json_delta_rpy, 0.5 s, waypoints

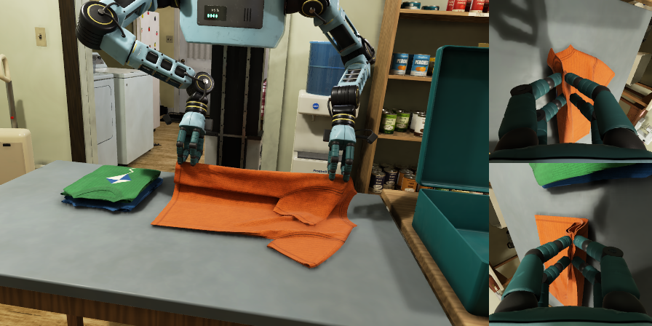R 315 -60 109, 49 -1 -87, -87 1 -49, 1, tips 18 -5 131, 19 12 131, -19 9 131, -19 -8 132. L 316 348 109, 49 -1 -87, 87 0 49, 0, tips 19 -1 130, 19 -17 129, -19 -10 131, -19 6 132. Base. Camera 1241 210 413, -95 -12 -30, -14 99 6

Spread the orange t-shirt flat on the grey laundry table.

{"right": {"position": {"x": -58.6, "y": -0.6, "z": -53.8}, "rotation": {"roll": 0.0, "pitch": -3.9, "yaw": 0.0}, "grip": 0.00, "thumb": {"thumb_x": 0.2, "thumb_y": 29.6, "thumb_z": -21.2}, "index": {"index_x": 0.0, "index_y": -42.6, "index_z": -33.4}, "middle": {"middle_x": 0.0, "middle_y": -42.3, "middle_z": -35.3}, "ring": {"ring_x": 0.0, "ring_y": 42.2, "ring_z": -36.3}}, "left": {"position": {"x": -57.8, "y": -0.6, "z": -53.8}, "rotation": {"roll": 0.3, "pitch": -4.0, "yaw": 0.2}, "thumb": {"thumb_x": -0.1, "thumb_y": -27.0, "thumb_z": -20.9}, "index": {"index_x": 0.0, "index_y": 39.9, "index_z": -26.3}, "middle": {"middle_x": 0.0, "middle_y": 43.5, "middle_z": -34.9}, "ring": {"ring_x": 0.0, "ring_y": -40.9, "ring_z": -35.9}}}
